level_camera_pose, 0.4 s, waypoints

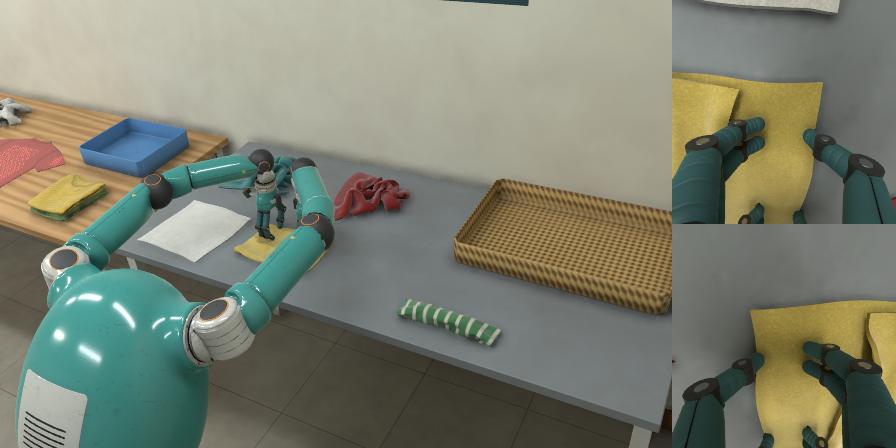R -179 1134 1590, -1 100 1, -50 0 -87, 41, tips 0 -30 146, 12 28 147, -12 28 147. L -296 1134 1659, 0 100 1, 50 -1 87, 41, tips 0 30 146, 12 -29 147, -12 -29 146. Base. Camera 1153, -5 56 82, 100 10 0
R455783647499600501450500413041t500500500i500500500m500500500 L426783665500600501550499587041t500500500i500500500m500500500 B500500500

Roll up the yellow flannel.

R455784648499600501450500413013t500518495i500486497m500487497 L426784665500600501550499587014t500482494i500514497m500513497
